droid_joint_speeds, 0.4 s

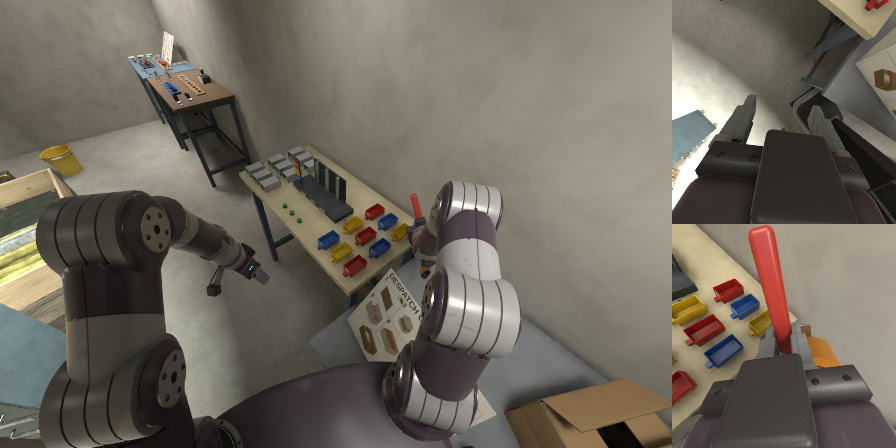R joints 31 20 50 91 0 -41 -27, 516 -464 319, 74 -45 -49, -28 -88 39, 22. L joints -6 26 12 111 30 19 -67, 471 109 317, 21 -18 -96, -72 -70 -3, 76. Torso joints 860. Base. Camera 20 -23 956, 66 -18 -73, -26 -97 0

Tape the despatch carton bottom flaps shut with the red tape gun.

[-0.22, -0.10, 0.06, -0.15, -0.54, -0.77, 0.84, 0.87, -0.38, 0.30, -0.04, -0.61, 0.40, 0.14, -0.16, 0.19, 0.000, 0.000, 0.000, 0.000]
